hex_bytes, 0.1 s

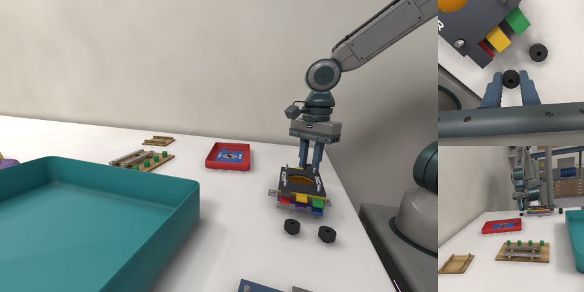R 240 196 512, 1 100 0, -58 1 81, 24. Base. Camera 231, 1 28 96, 100 -2 0

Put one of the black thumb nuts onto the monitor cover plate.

84E81775F7FF7FE589E05800800800
